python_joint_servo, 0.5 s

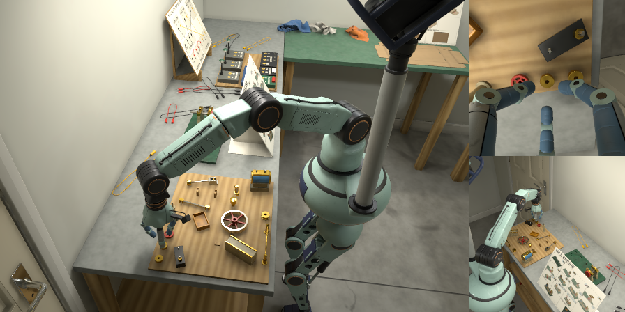R joints -34 58 55 -3 62 -15, 549 377 927, 0 1 -100, 64 77 1, 37, tips 0 -26 146, 23 13 147, -23 13 147. Torso joints 314. Base. Camera 263 1046 1853, 8 -76 -65, -99 -12 3
arm.servo_j([-0.596, 1.015, 0.965, -0.050, 1.087, -0.260])
arm.gripper.move(0.037)
arm.move_thumb(0.000, -0.026, 0.146)
arm.move_index(0.023, 0.013, 0.147)
arm.move_middle(-0.023, 0.013, 0.147)
torso.move(0.314)
base.move(0.000, 0.000, 0.000)

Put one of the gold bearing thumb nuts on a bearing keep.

arm.servo_j([-0.597, 1.037, 0.982, -0.051, 1.048, -0.256])
